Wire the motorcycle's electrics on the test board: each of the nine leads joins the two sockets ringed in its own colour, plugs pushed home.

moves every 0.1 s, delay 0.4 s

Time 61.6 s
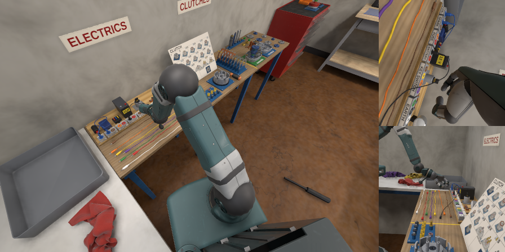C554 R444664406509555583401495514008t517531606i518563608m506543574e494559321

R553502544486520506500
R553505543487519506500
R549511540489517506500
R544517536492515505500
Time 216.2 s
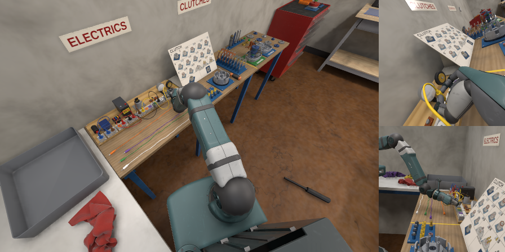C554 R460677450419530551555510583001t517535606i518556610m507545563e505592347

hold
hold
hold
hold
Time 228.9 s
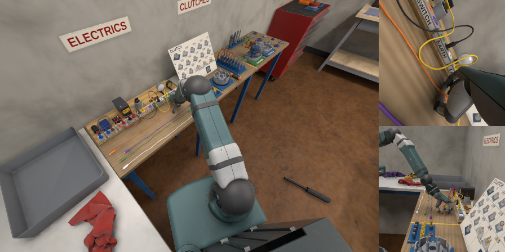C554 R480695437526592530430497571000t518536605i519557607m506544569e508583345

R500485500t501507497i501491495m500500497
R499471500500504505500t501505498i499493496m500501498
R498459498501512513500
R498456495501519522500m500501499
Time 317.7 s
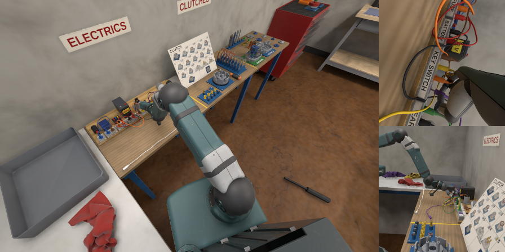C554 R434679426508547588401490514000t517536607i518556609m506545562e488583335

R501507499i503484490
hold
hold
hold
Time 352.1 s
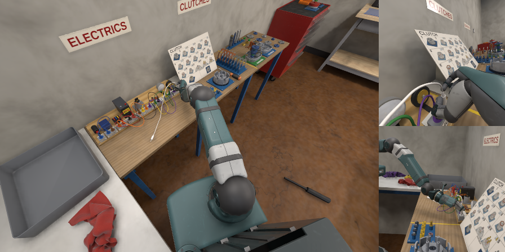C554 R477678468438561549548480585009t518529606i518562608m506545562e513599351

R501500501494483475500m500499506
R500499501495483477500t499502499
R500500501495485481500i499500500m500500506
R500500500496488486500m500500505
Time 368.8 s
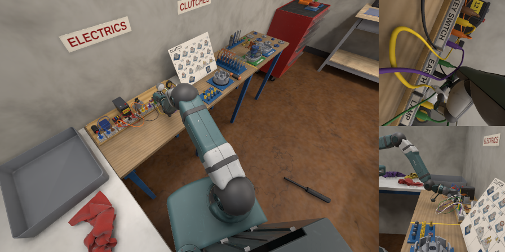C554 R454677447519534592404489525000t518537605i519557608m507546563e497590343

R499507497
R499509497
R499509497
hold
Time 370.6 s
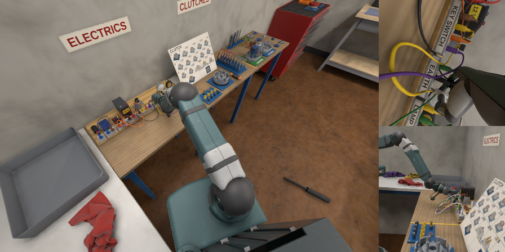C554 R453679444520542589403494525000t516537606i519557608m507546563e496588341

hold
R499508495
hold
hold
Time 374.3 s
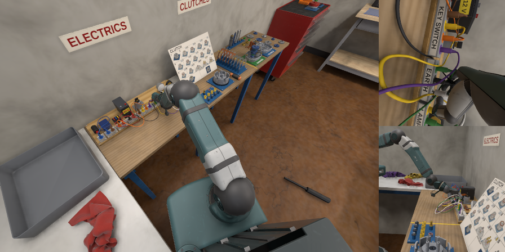C554 R453680444521557579405493531009t517530606i517565608m506543573e497585341

R500501501480517519500
R500501501481518518500
R501502500481519518500
R501502500482519517500
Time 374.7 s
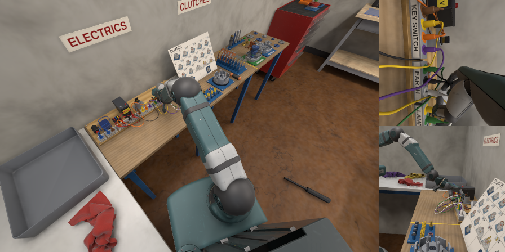C554 R453677444519574565412484545008t517531606i518565608m506544574e499581340

R501502500484518514500
R501503501486515512500
R500503501490512509500m500500501
R500502500493509507500
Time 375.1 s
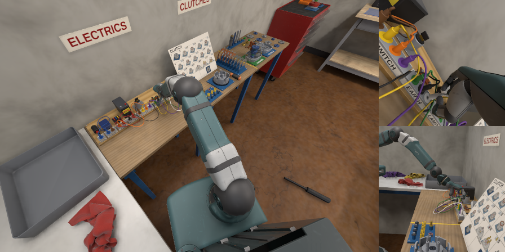C554 R453678443509593537434478572008t517531606i518564608m506544574e500582341

R500501499496505504500
R500501500m500500502
hold
hold
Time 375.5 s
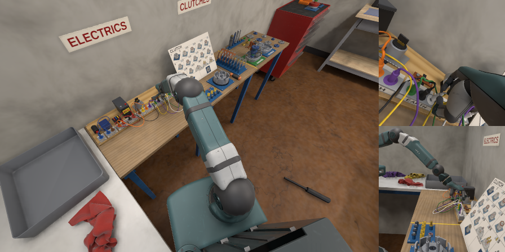C554 R453679442497599516456484588008t517531606i518564608m506544573e500584342

hold
R501501499t500504500i500495500m500500501
hold
Rt500504500m499500500
Ri500495500m499500500
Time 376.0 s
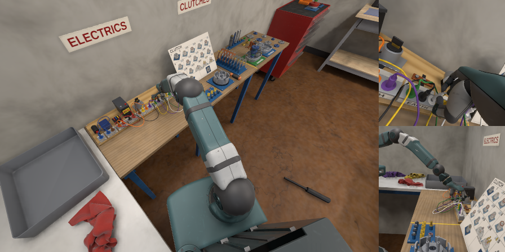C554 R453679442494599513461486591008t517531606i518564608m506543574e501584342

Ri500495500m500501500
Rt500501500i501495500m500500501
Rt501502498i501496498m501500500
Rt501503498i501496498m500500499
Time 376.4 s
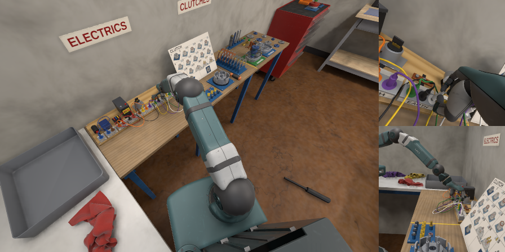C554 R453679442495599513461486591002t517535606i518559608m506543574e501584342

Ri501496498
Rt500504498m500500499
Ri500496498m500500499
Rt500505498i500495498m500500499
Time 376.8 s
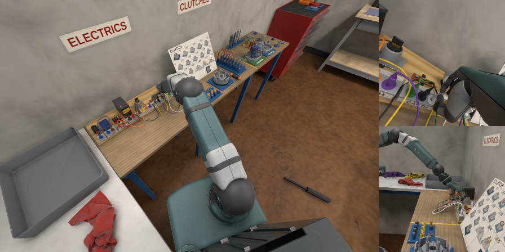C554 R453679442494599513461486591000t518535606i519556608m506543573e501584342

Rt501506497m500500499
Ri501494497m500500499
R500502500
Rt501508496i501493496m500500499
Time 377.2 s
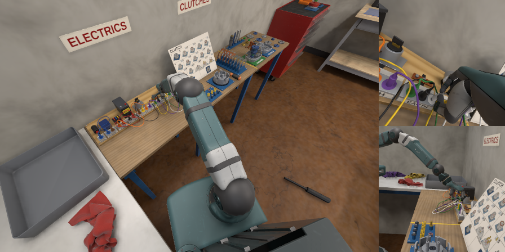C554 R453679442494599513461486591000t517535606i519555607m506543572e501584342

R499502500
R498502501t501509496i501492496m500500499
R498504501
R500507500t502510495i502491495m500500499
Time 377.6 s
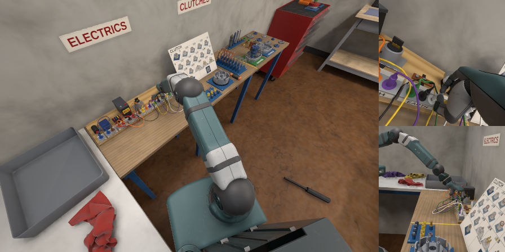C554 R453679442494599513461486591000t517535606i519555607m506544571e501584342

R501510499
R501513499t502512494i502490495m500500499
R501515499
R500518500
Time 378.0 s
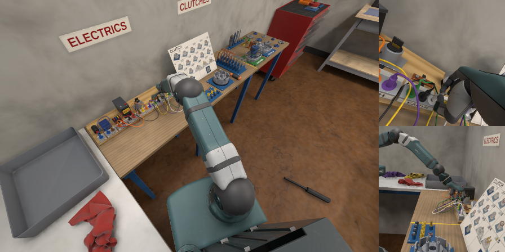C554 R453679442494599513461486591000t517535607i519555607m506544570e500584342

R500519500t502514493i502489495
R501517500
hold
Rt502515492i502487494m500500499
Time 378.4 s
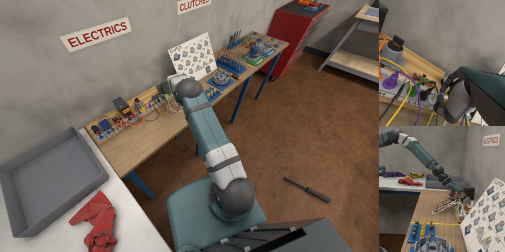C554 R453680443494599514461485591000t517534606i520555606m506544569e500585343

R502511499
R502508499t503516492i503486494
R501507499
Rt502517491i502485492m500500499
hold
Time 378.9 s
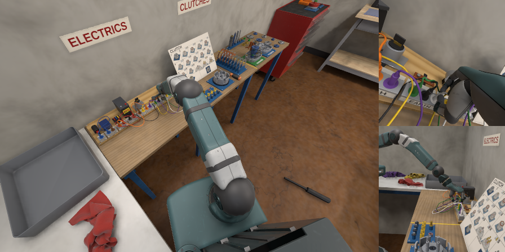C554 R453681443494599514461485591000t517535606i519556606m506544568e500586343

Rt503518489i503484491
hold
R502506500t502514492i502489494m500500501
R502504500t501505498i500499499m500499504
R501502499t500497501i498507501m500500506
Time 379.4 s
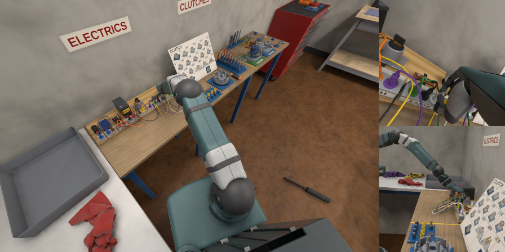C554 R453681442494599513461485591000t517535606i519555606m506544567e500585343

R501500499t499495501i497508501m500500506
R501488500t500494502i498509502m500500506
R501474499t500497500i499504501m500500504
R507463493500501500500i500501500
R516458487499501499500i500499500m500500499
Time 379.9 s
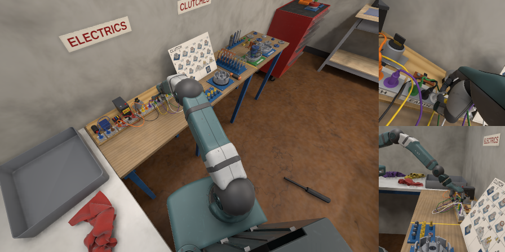C554 R453681442495599513461486591001t518535606i519558606m506544571e501585342

R534470478497503499500
R551486471496506498500
R559488472495508498500
R561481475494508498500
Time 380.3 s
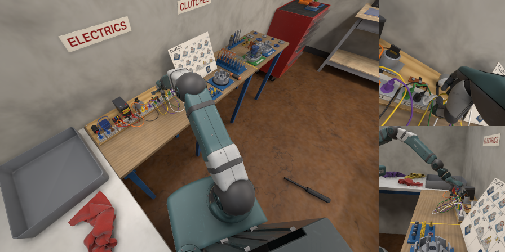C554 R456669439495599513461486591008t518530607i518564608m506544576e502577339

R559476479494508498500
R556474483495508498500
R549477486496508499500
R542481488496507499500
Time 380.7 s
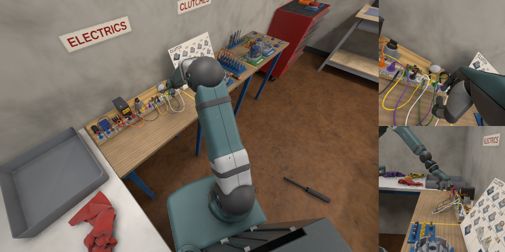C554 R477661428497600508469492595008t518530607i518563608m507543574e511560331

R533487491498505499500
R525492494499504499500
R515497497
R506499499
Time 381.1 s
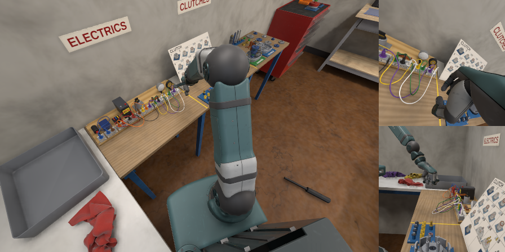C554 R498650420499600502481498598008t518530607i518563608m507543574e521548321

hold
hold
hold
hold
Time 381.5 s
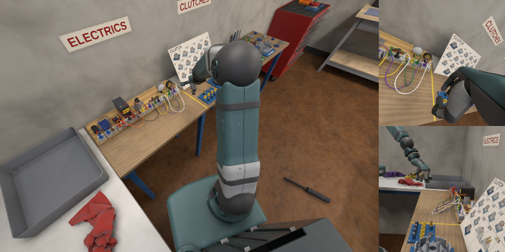C554 R507647417500600500485500599008t518530607i518563608m507543574e525545317

hold
hold
hold
hold
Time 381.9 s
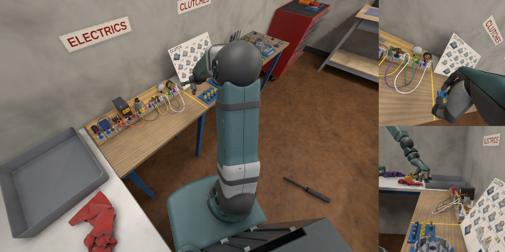C554 R507647417500600500485500599008t518530607i518563608m507543574e525544317

hold
hold
hold
hold
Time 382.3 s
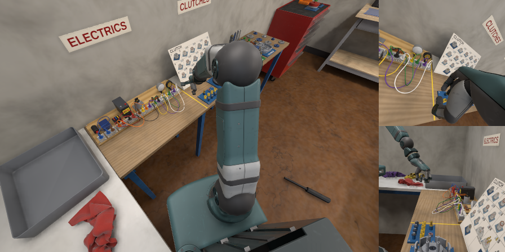C554 R507647417500600500485500599008t518530607i518563608m507543574e525544317

done
